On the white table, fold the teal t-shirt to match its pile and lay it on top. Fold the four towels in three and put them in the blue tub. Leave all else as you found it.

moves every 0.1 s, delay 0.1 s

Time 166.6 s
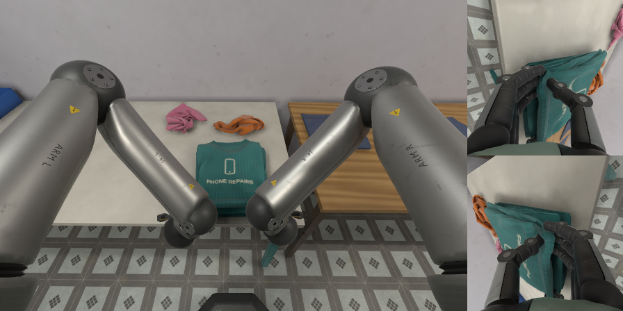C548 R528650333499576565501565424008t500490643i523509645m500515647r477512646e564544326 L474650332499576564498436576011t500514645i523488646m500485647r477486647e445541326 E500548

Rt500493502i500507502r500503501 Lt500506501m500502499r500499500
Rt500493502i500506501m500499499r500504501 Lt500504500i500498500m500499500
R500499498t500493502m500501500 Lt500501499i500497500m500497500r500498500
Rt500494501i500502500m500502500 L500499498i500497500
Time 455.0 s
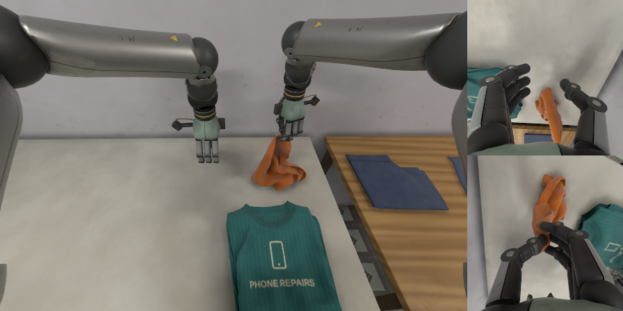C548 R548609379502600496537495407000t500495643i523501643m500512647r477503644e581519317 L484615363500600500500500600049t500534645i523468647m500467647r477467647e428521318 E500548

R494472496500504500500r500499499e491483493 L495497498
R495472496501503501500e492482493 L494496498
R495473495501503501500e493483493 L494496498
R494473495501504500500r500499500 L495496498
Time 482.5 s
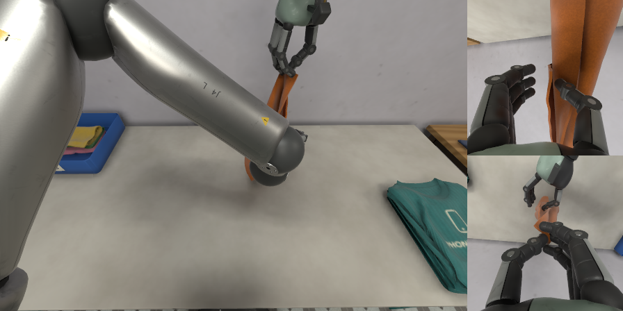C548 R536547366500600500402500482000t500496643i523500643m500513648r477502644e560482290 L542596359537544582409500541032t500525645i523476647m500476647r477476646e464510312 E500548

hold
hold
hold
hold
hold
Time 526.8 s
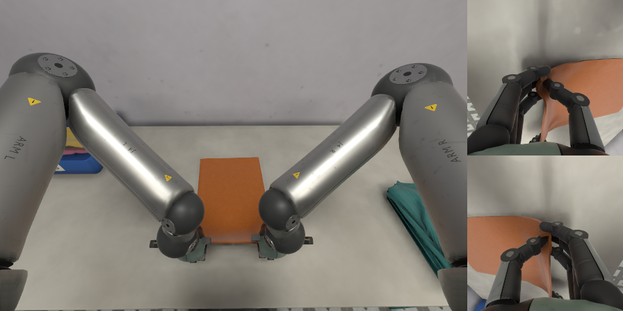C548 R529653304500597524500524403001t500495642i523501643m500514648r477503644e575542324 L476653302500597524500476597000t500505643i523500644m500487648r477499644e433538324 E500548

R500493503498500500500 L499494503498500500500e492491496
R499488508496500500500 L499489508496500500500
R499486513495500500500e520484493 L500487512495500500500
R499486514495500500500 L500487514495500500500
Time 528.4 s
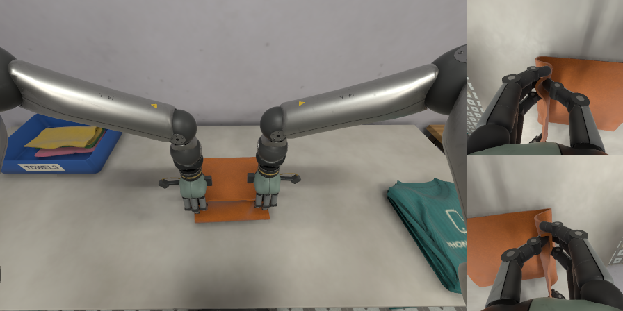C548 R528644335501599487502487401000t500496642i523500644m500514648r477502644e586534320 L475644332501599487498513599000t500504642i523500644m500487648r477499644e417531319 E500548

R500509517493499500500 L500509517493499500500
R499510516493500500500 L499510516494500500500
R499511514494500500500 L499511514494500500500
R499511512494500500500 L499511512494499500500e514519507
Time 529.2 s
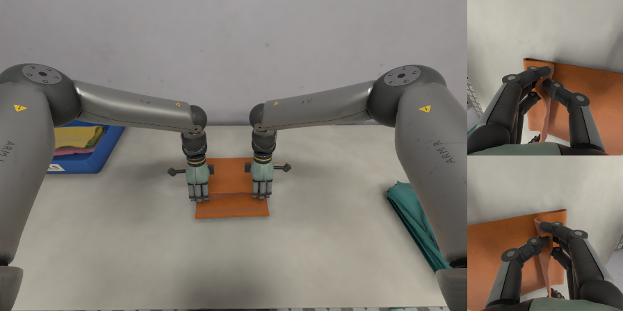C548 R528655346501595468503468405000t500496642i523500644m500514648r477502644e572544325 L475655343501595468497532595000t500504642i523500644m500487648r477499644e427543324 E500548

R500506502 L500506502
hold
hold
hold
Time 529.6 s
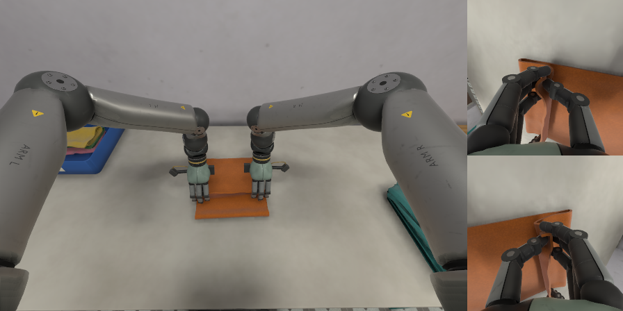C548 R528656347501594466503466406000t500496642i523500644m500514648r477502644e570546325 L475656344501594466497534594000t500504642i523500644m500487648r477499644e429545324 E500548

R500498503 L500499504
R500498507 L499498508m500513495
R500499506501500500500t500504498i500502501m500488496r500501500 L499499506501500500500t500495498i500498501m500510496r500499500
R500499504503500500500t500498501i500506502m500492497r500504501 L500499504502499500500t500502501i500494502m500507498r500495502
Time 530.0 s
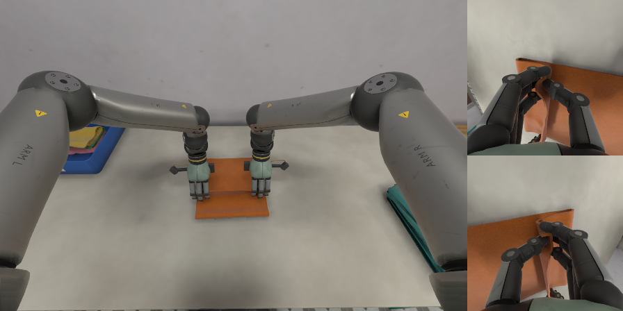C548 R528656349501594467503467406000t500496642i523501644m500515648r477502644e568546325 L474656347501594467497533594000t500504642i523499644m500487648r477499644e430545324 E500548

R500498502503500500500t500490502i500512503m500498498r500510502 L500498502503500500500t500510503i500488503m500500499r500489503
R500498502503501500500t500493503i500508503m500495498r500507502 L500498502503500500500t500507503i500491503m500504499r500492503
R500499502503500500500t500489503i500508502m500498498r500508502 L500498502503500500500t500511502i500491501m500500498r500492501
R500499502503500500500t500494502i500503501m500498499r500503501 L500498502503500500500t500505501i500498500m500501499r500498500
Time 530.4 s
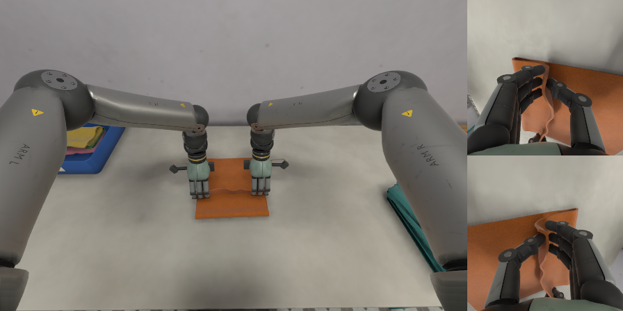C548 R527656351501596471503471404004t500489645i523510647m500511647r477510647e570545325 L475656348501596470496530595005t500511645i523489647m500489647r477490647e429544324 E500548

R500498502504500500500t500494500i500505500m500503500r500505500 L500499503504500500500t500505500i500496500m500496499r500495500
R500498503504500500500t500499500i500501500m500501501r500501500 L500499502503500500500t500501500i500499500m500498500r500498500
R500498503503500501500t500497499i500504499m500505500r500504499 L500498502503500500500t500504500i500495500m500495500r500495500
R500498502503500501500t500499500i500501500m500502500r500501500 L500498502503500500500t500501500i500498500m500498500r500498500
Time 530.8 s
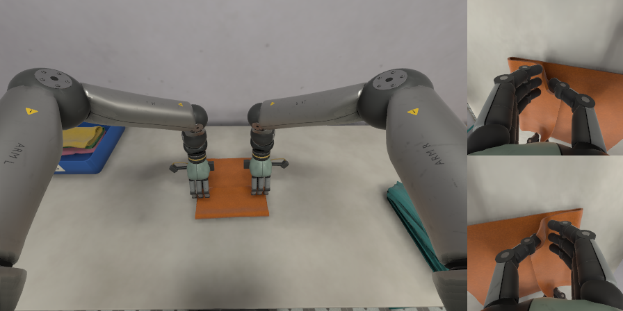C548 R527655353501597476503476403010t500485645i523513647m500513647r477513647e571544325 L474655350501597475496525597012t500516645i523486646m500486646r477486647e428543324 E500548

R500498502503500500500t500496500i500504500m500505500r500504500 L500499502503500501500t500505500i500495500m500495500r500495500
R500498503503500500500t500499500i500501500m500502500r500501500 L500499503504500501500t500502500i500499500m500498500r500499500
R500497504504500500500t500496500i500505500m500504500r500505500 L500497504505500500500t500505500i500496500m500495500r500496500
R500495506506500500500t500499500i500501500m500501500r500501500 L499494507505500500500t500501500i500499500m500499500r500499500
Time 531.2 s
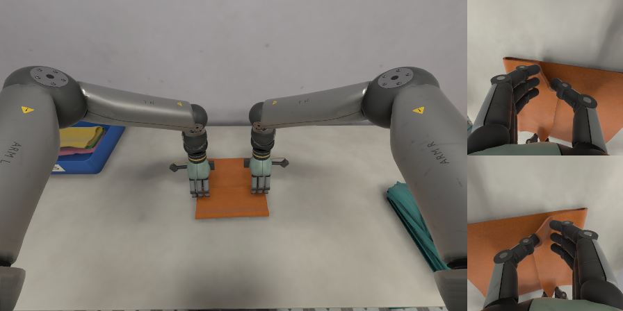C548 R527655355501598481503481402016t500482645i523516647m500517647r477516646e573543324 L474655352501598481496519598019t500519645i523483646m500483646r477483647e427542323 E500548

R500492508506500500500t500496500i500504500m500504500r500504500 L499492508505500500500t500504500i500495500m500496500r500495500
R500491509506500500500t500499500i500501500m500501500r500501500 L500490509506500500500t500501500i500498500m500499500r500498500
R500490509506500500500t500495500i500504500m500504500r500504500 L500489509506500500500t500505500i500495500m500496500r500495500
R500489509506500500500t500499500i500501500m500501500r500501500 L499489509506500501500t500502500i500499500m500499500r500499500
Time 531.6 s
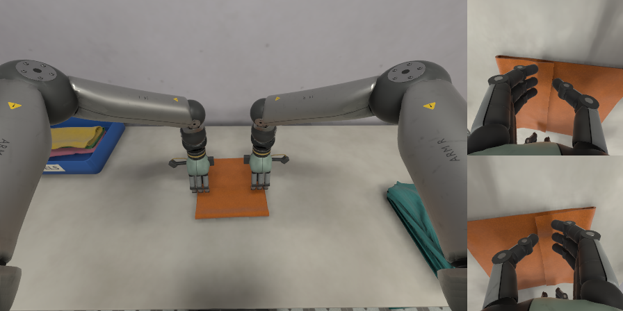C548 R527651359501599490503490401022t500479645i523519647m500519647r477519646e574540324 L474651356501599489496511599024t500522645i523479646m500480646r477479647e425539323 E500548

R500489507506500501500t500496500i500504500m500504500r500504500 L499490507506500501500t500505500i500496500m500496500r500496500
R500491505505500501500t500493500i500507500m500506500r500507500 L500491505506500500500t500507500i500494500m500493500r500494500
R500494502503500500500t500490500i500510500m500510500r500510500 L500495502t500510500i500490500m500490500r500490500
Rt500488500i500511500m500511500r500511500 Lt500511500i500488500m500488500r500489500
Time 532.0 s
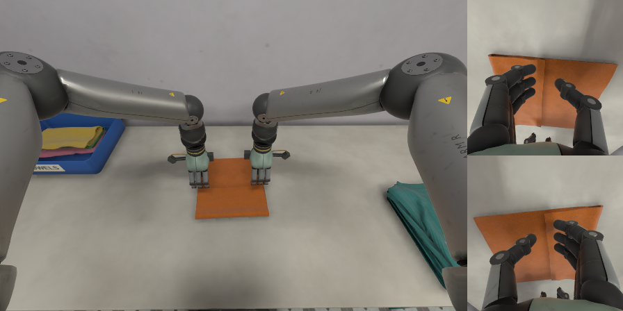C548 R527648362500600497503497400033t500474645i523525647m500525647r477525647e576538323 L474648359500600496496504600037t500528645i523474647m500473646r477473647e423537322 E500548

Rt500488500i500511500m500511500r500511500 Lt500510500i500490500m500490500r500490500
Rm500508500 L501499499
hold
hold
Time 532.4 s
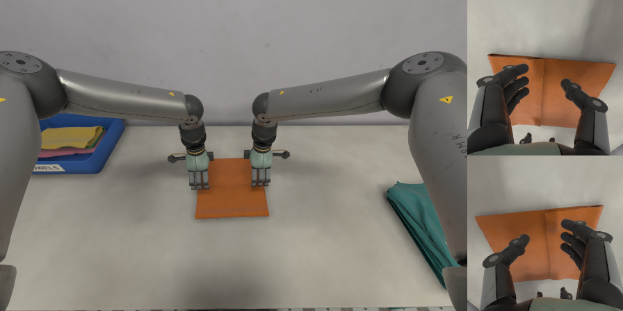C548 R527648362500600497503497400054t500463645i523535647m500535647r477535647e576538323 L474648359500600496496504600055t500537645i523464647m500464646r477464647e423537322 E500548

B503500500
B511500500
B522501501
B532501501
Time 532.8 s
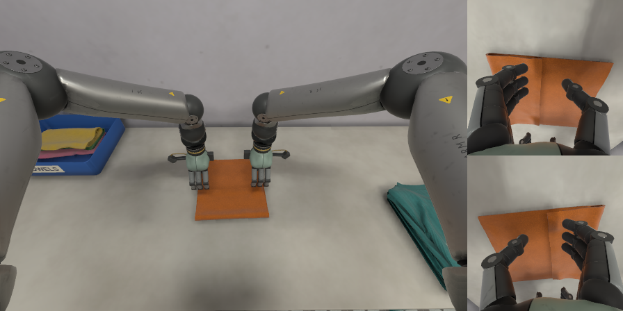C547 R527647363500600497503497400056t500462645i523536647m500536647r477536647e576538325 L474647361500600497496503600056t500538645i523464646m500464646r477464647e423537324 E500548

B539501501
B542501501
B541501501
B536501501
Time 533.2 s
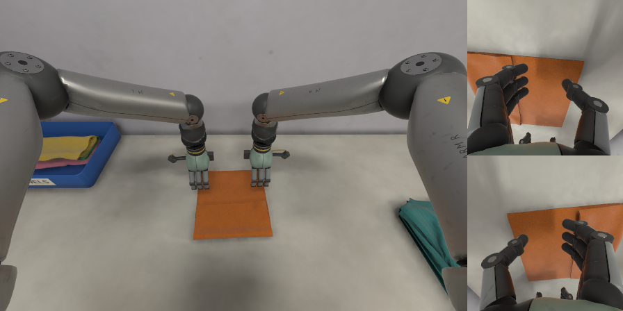C548 R527648362500600496503496400056t500462645i523536647m500536647r477536647e576538322 L474648359500600496496504600056t500538645i523464646m500464646r477464647e424537321 E500548

B527501501
B517501501
hold
hold
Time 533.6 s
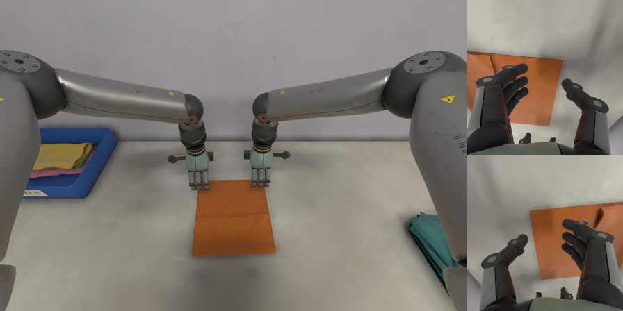C548 R527648361500600496503496400056t500462645i523536647m500536647r477536647e577537322 L474648358500600496496504600056t500538645i523464646m500464646r477464647e423536320 E500548

hold
hold
hold
hold
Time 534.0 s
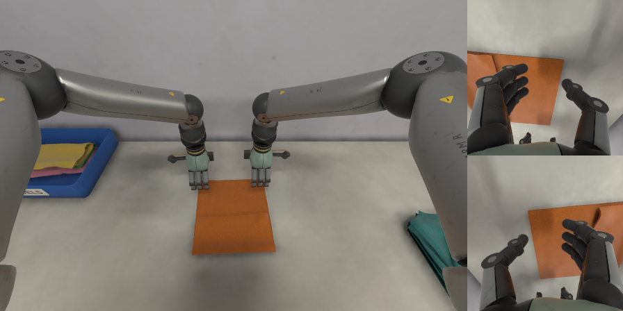C548 R527648362500600497503497400056t500462645i523536647m500536647r477536647e576538323 L474648360500600496496504600056t500538645i523464646m500464646r477464647e423537322 E500548

hold
hold
R501503498 L501503499
R501508499t500501500m500499500r500499500 L502508501t500499500i500501500m500501500r500501500
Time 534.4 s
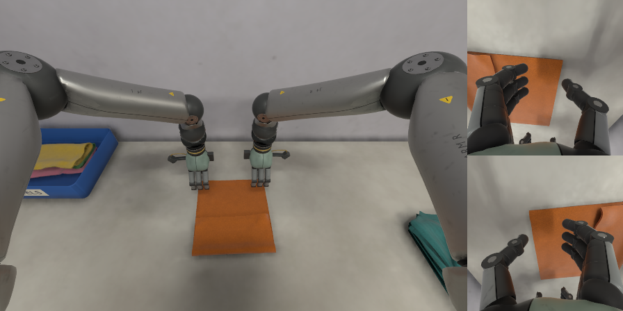C548 R527648362500600497503497400056t500462645i523536647m500536647r477536647e577538323 L474649360500600496496504600056t500538645i523464646m500464646r477464647e424537322 E500548

R501512500499500500500 L502512503
R501513501i500499500r500499500 L502513503499501500500i500500501m500500501r500501500
R501515500 L502514503i500501500m500501500
R501515499 L502515501
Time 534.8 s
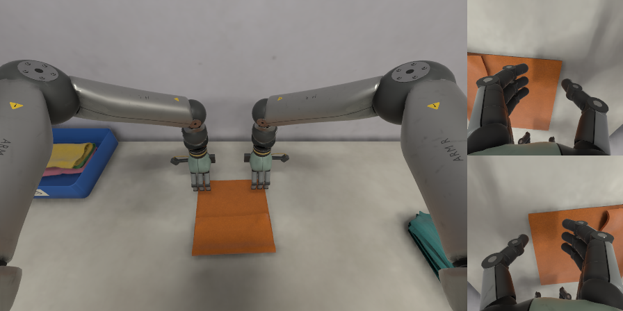C548 R528655362500600495503495400055t500463645i523536647m500536647r477535647e575542324 L475655361500600495497505600055t500537645i523464647m500464647r477464647e427542323 E500548

R501514500 L501514501
R501514499499500500500 L501514501
R501512499 L501512500500500500500
R500510499t500502500i500498500m500498500r500498500 L501509499t500498500i500502500m500502500r500502500
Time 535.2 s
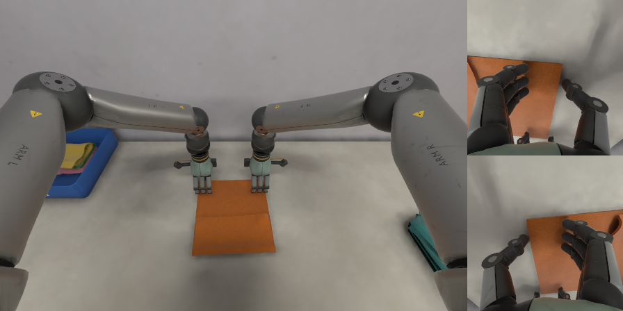C548 R528661363501600494503494400055t500463645i523535647m500535647r477535647e574547325 L476661362500600495497505600054t500537645i523465647m500465646r477464647e429546324 E500548

R500505498i500499500m500499500r500499500 L500505498i500501500m500501500r500501500
R500501496t500507499i500496499m500496499r500497500 L500501497t500493499i500503500m500503500r500503500
R501501496t500512498i500494499m500494499r500494499 L500501496t500488498i500506499m500506499r500506499
R501501496t500515497i500493499m500493499r500493499 L500501495t500485497i500507499m500507499r500507499
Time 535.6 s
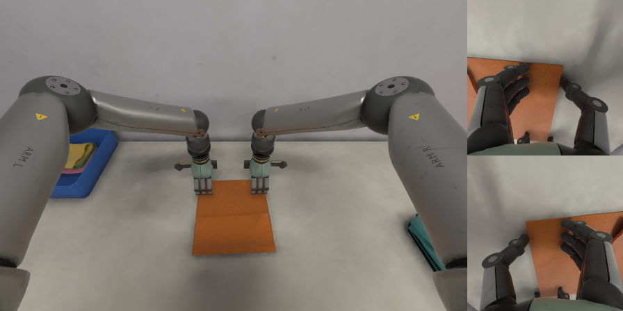C548 R528662362500600495503495400047t500467645i523532646m500532646r477533646e574548325 L476662362500600495497505600048t500533645i523468646m500467646r477467647e429547325 E500548

R500501496t500513497i500493499m500493499r500493499 L500500496t500487497i500508499m500507499r500508499
R500500496t500510498i500493499m500492499r500493499 L500499497t500490498i500507499m500507499r500508499
R500499496t500508498i500493499m500493499r500493499 L500499497t500492498i500507499m500507499r500507499
R501499497t500506499i500494499m500493499r500493499 L500500496t500493499i500506499m500507499r500506499
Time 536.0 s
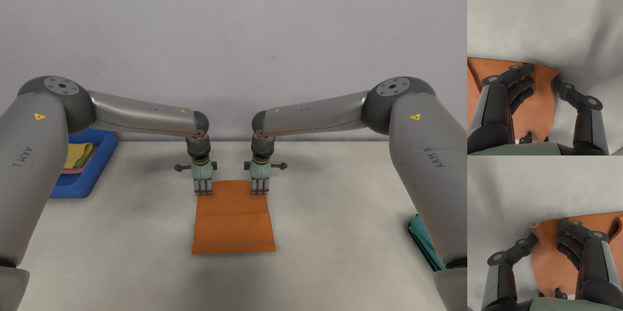C548 R528662361500600494503494400027t500480642i523525645m500525645r477525645e574548325 L476662360500600495497505600027t500520642i523476645m500475645r477475645e428547324 E500548

R501500497t500506500i500494500m500494500r500494500 Lt500494499i500506500m500506500r500506500
R500500497t500505500i500495500m500495500r500495500 L500499497i500505500m500505500r500505500
R500499496t500505500i500495500m500495500r500496500 L500499496t500496500i500505500m500505500r500505500
R500499496t500505499i500495500m500495500r500495500 L500500496t500496500i500504500m500505500r500505500
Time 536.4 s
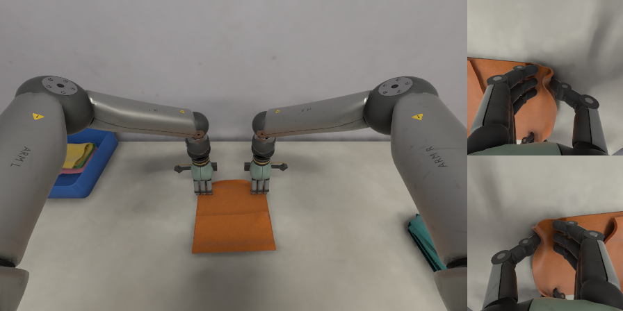C548 R528662360501600495503495400016t500485642i523519645m500519645r477519645e575547325 L476662359500600495497505600016t500515641i523482645m500481645r477481645e428547324 E500548

R500500496t500505499i500495500m500495500r500495500 L500500497t500495500i500504500m500504500
Rt500504499i500495500m500495500r500496500 L500499497i500504500m500504500r500504500
R501500497t500504499r500496499 L500499496t500495499i500504499m500504499r500504499
R501500496t500504499i500496499m500496499r500496499 L500500496i500504500m500504500r500504500
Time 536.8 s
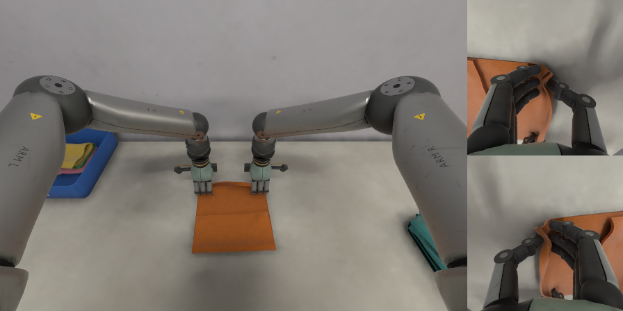C548 R528662359500600495503494400008t500489641i523514645m500515645r477514645e576547324 L476662358500600495497505600008t500511641i523486645m500485645r477485645e427547324 E500548

Rm500496499 L500500497t500495499m500504500r500504500
R500500497t500504499i500497500r500497500 L500500497i500503500m500504500r500503500
R500500496m500496499 L499500496t500495499m500505499r500503499
R501499496t500504499 L499500496i500503499r500503499
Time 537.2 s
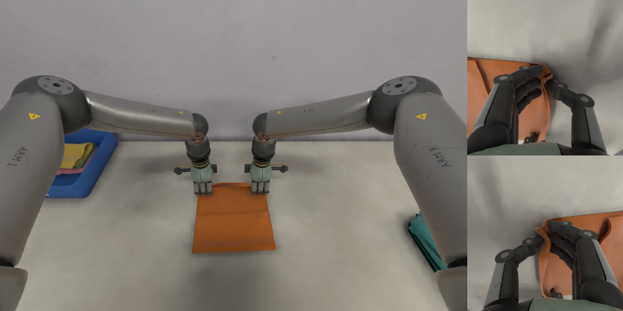C548 R528662358500600495503495400006t500490641i523512645m500514645r477511644e576547324 L476662357500600495497505600006t500510642i523489645m500486646r477488645e426547324 E500548

R501499496t500505499i500498500m500495499r500498500 L500500496t500495498m500506498
Ri500498500 L500500496t500494498i500503500r500503500
R500500497
R500500498t500506498i500497499m500495499r500498500
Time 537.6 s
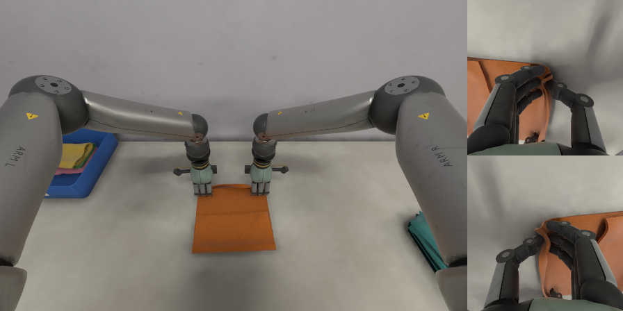C548 R528662357500600495503495400005t500490642i523510645m500513646r477510645e577547324 L476662356500600495497505600005t500509642i523491645m500486646r477490645e426546324 E500548

Rm500494499 Lm500507498
Rr500498500 Lt500494498i500502499r500502499
Rt500506498
Ri500497499m500494498r500498499
hold
Rt500507497r500498499 Lr500502500
Ri500497500m500493498
R500498498501500500500r500498500 L500498498m500508498
R501493496503500500500 L500493496502500500500t500493497
